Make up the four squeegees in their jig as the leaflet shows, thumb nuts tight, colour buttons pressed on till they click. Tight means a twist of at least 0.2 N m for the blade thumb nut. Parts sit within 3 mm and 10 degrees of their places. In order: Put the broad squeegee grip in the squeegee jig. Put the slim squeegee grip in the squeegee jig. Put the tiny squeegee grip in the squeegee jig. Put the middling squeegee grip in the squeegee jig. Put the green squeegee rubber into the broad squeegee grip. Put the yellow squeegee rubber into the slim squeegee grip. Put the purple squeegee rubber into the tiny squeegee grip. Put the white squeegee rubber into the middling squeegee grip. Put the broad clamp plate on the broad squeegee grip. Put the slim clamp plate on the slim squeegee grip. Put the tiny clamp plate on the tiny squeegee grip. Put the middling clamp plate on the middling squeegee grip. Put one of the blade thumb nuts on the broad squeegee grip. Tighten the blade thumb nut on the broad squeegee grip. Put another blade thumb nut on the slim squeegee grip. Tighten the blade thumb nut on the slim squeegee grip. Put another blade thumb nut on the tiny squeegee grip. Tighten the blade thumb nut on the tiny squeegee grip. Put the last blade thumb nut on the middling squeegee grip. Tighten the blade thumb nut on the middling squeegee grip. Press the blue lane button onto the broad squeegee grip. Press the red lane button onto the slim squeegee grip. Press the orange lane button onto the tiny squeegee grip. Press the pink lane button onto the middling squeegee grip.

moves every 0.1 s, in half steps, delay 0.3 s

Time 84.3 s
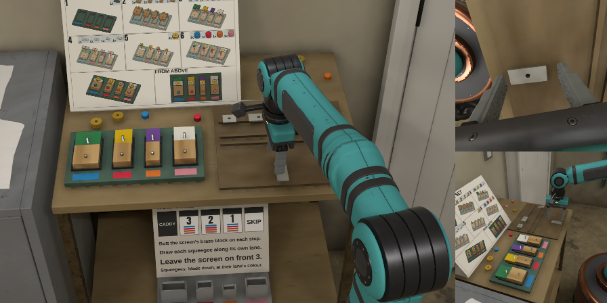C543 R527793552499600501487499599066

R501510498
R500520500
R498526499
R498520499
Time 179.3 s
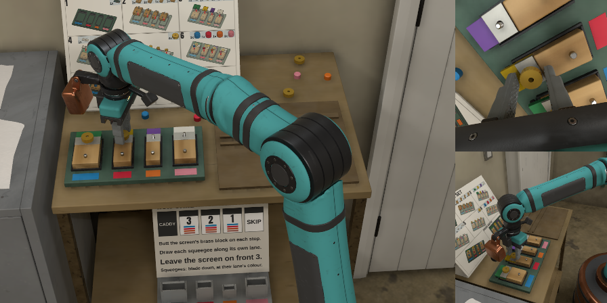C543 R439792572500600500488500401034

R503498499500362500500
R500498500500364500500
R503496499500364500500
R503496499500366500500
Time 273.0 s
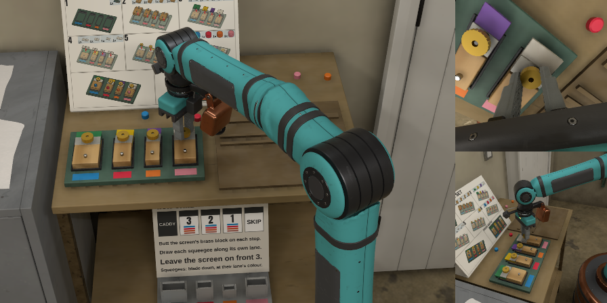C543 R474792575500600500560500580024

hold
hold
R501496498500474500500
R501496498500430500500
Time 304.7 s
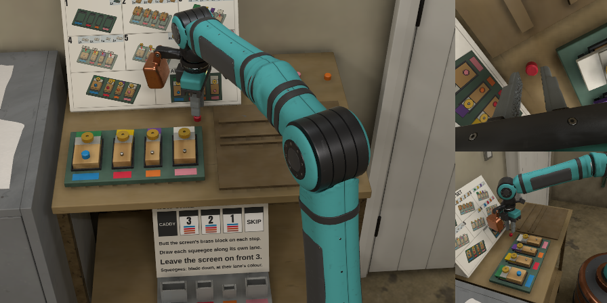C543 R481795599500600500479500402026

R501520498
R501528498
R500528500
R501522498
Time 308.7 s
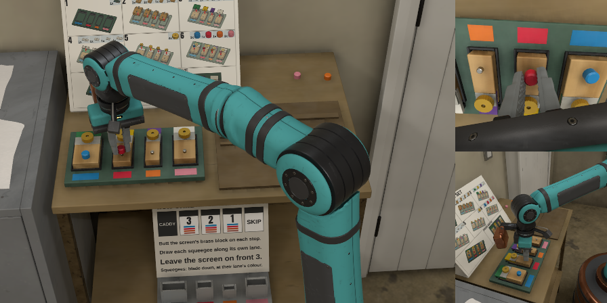C543 R440790558500600500406500466017

R503510499
R503506499
R502506501
hold
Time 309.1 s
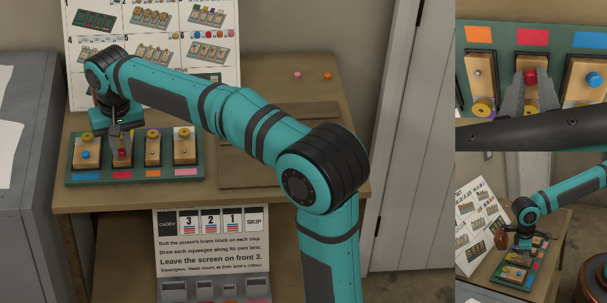C543 R440792558500600500406500466017

R502502501
R503498499
R503494499
R503492499
R503490499
hold
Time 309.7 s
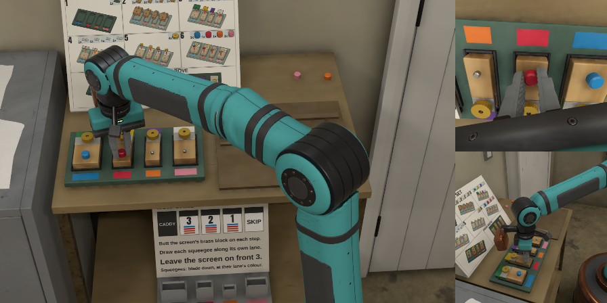C543 R440793558500600500406500466017

hold
hold
hold
hold
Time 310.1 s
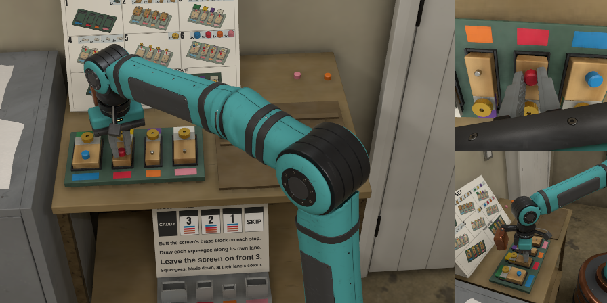C543 R440792558500600500406500466017

hold
hold
R504496500
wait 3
R502500501500498500500
R503504499
R503504499500496500500
hold
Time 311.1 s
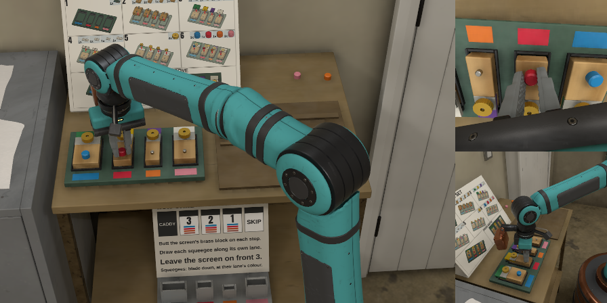C543 R440792558500600500406500466017

hold
hold
R503498499500500500515
R503498499500500500509
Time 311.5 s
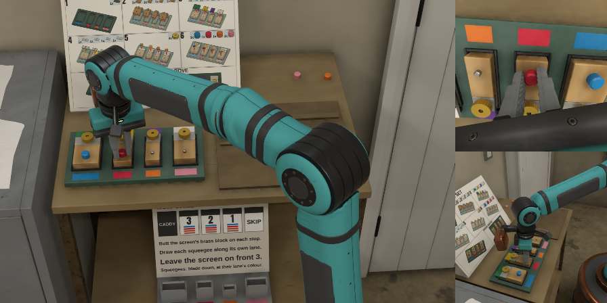C543 R440793558500600500406500465017

hold
hold
hold
hold
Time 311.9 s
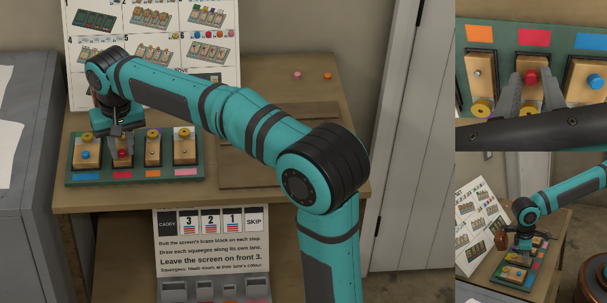C543 R440793558500600500406500465026

R503480499
R504460500
R519440506500498500500
R540434514500494500500
R576436532500490500500
R605442544500484500500
R628454556500480500500
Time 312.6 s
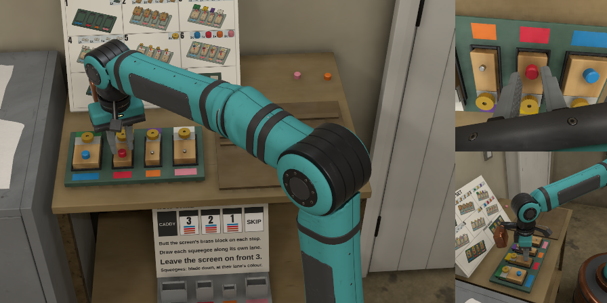C543 R440789558500600500406500465026

R634466563500478500500
R636476568500478500500
R636484570500478500500
R635488572501478498500
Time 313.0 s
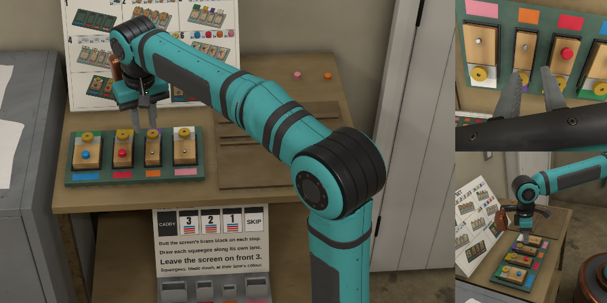C543 R456778565500600500410500457026

R635492572501478498500
R633496575501478498500
R632500577501478498500
R629502580503478499500
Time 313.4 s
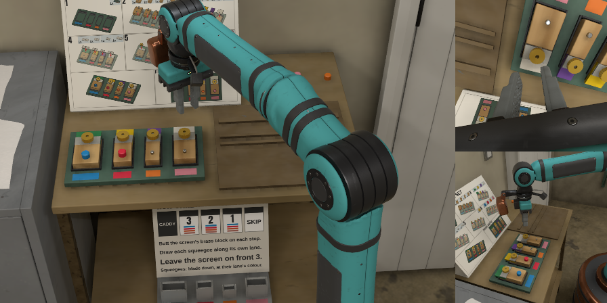C543 R479774578499600499416499445026

R628504582503478499500
R628508584501478498500
R628512584501478498500
R627516586501478498500
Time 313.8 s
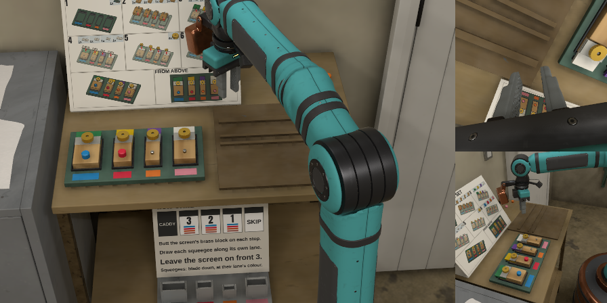C543 R502774591499600500424499434026

R624518587501478498500
R621522590501478498500
R618526591501480498500
R616534592501480498500
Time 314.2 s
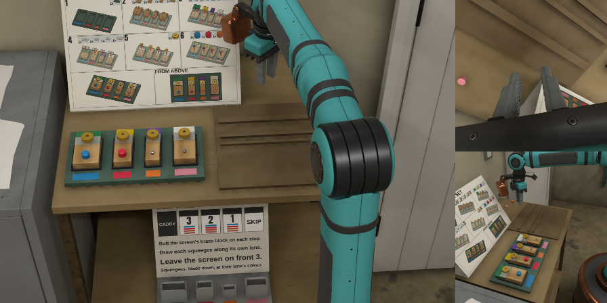C543 R524776606499600500434499425026

R614540591501480498500
R606552590501480498500
R593560582501482498500
R566560560503486499500
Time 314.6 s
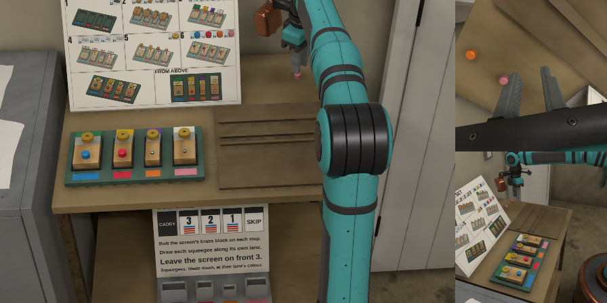C543 R542780620499600500443499418026

R538552533
R512530512
hold
hold
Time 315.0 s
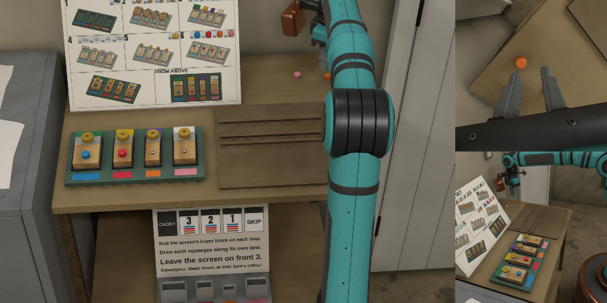C543 R562791637499600499453499412026

hold
hold
hold
hold
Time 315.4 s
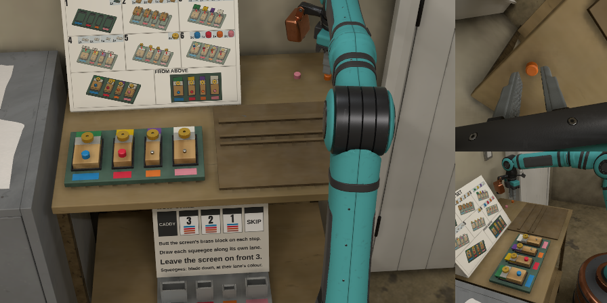C543 R564795638500600500454500411026

R495498496
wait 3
R500508500
R500520500
R498528499
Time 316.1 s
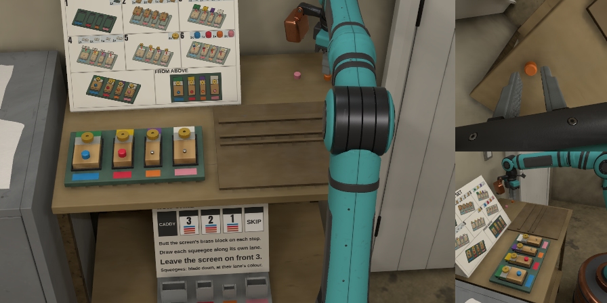C543 R563795638500600500454500411026

R499528497
R499520497
R499514497
R499506497
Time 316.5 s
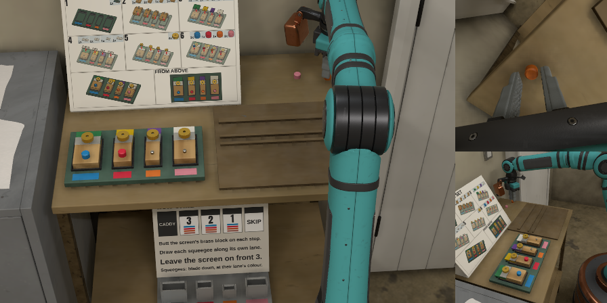C543 R563799638500600500454500411026

hold
hold
R498496499500500500474
hold
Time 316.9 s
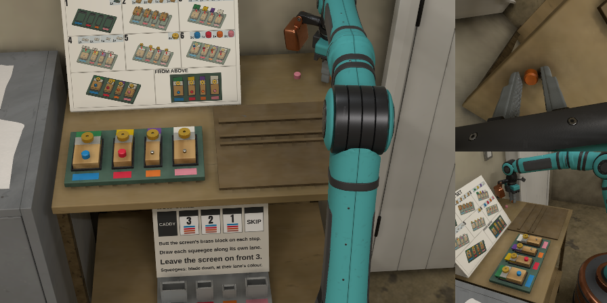C543 R563801638500600500454500411026

hold
hold
hold
hold
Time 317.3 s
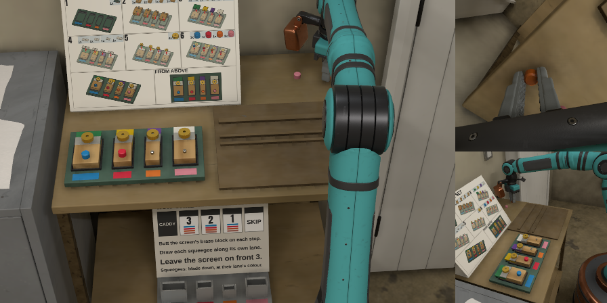C543 R563801639500600500454500411017

R499492497
R498484495
R481470477500504500500
R462460456500510500500
R431454426500518500500
R409456406500522500500
R392462394500526500500
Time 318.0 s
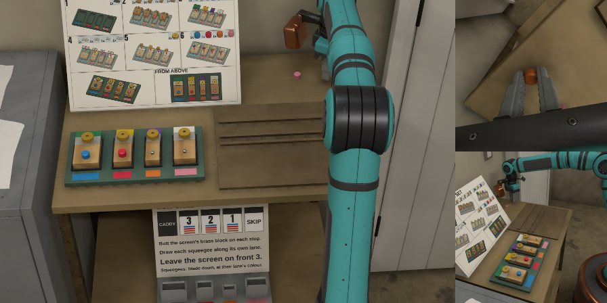C543 R563800638500600500454500411017

R387468392500526500500
R385474396499528502500
R385478397499528502500
R386480405499528502500
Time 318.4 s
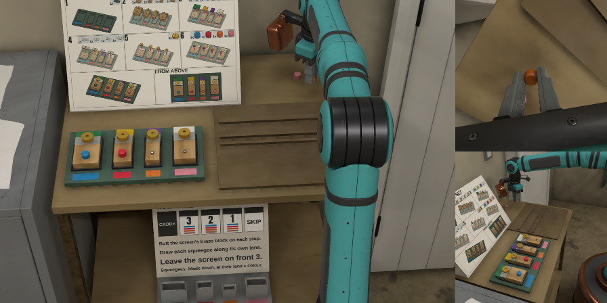C543 R549793623500600500444501417017

R387480407499526502500
R384482408499526502500
R378484408499526502500
R374486408500528500500
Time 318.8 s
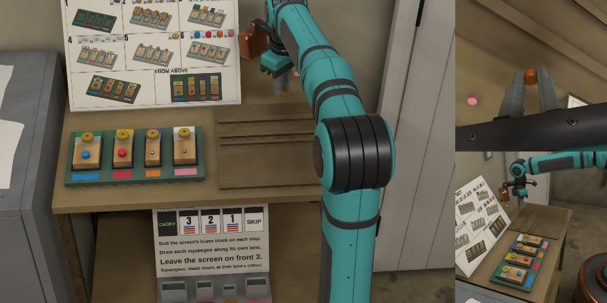C543 R529789606500600501430501428017

R371488409499528502500
R370490411499528502500
R370492413499528502500
R368494417499528502500
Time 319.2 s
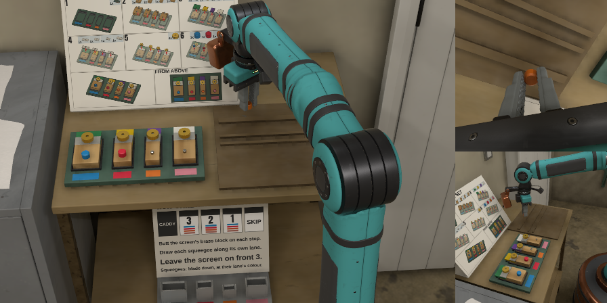C543 R511786592500600501421501439017

R365498419499528502500
R363502423499528502500
R368508427499528502500
R389518443499522502500
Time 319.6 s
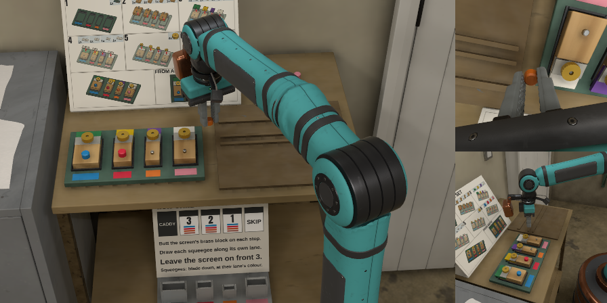C543 R488785577501600501412501453017

R417524459499516502500
R453520478
R478510491499504502500
R496500498499502502500
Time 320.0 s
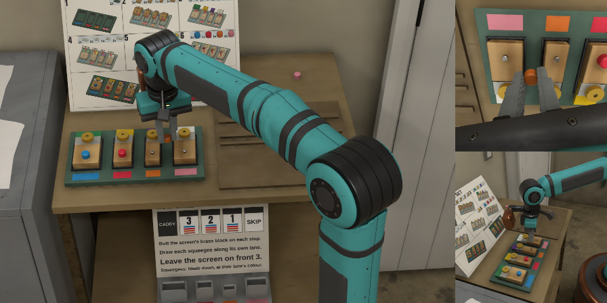C543 R465786563501600501405501469017

hold
hold
hold
hold
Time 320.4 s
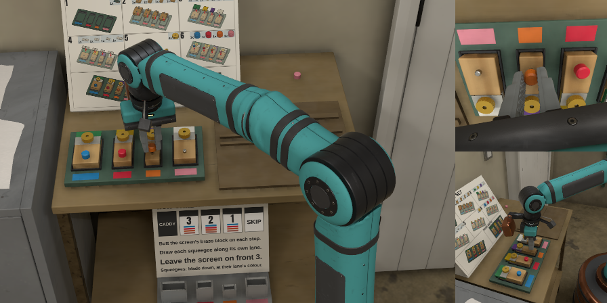C543 R457789559500600500403500474017

R503498499
R504498500
hold
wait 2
R503492499
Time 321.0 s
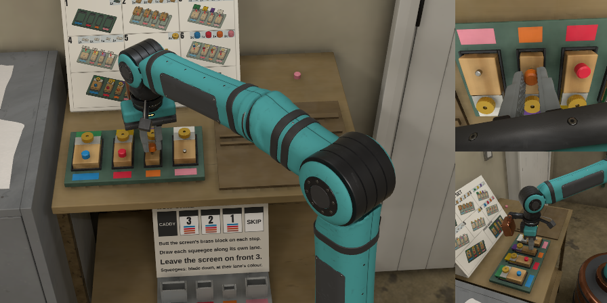C543 R457789560500600500403500474017

R505486498
R523476497506500502500
R548470499511500505500
R586476497520500508500
R615490500528500512500
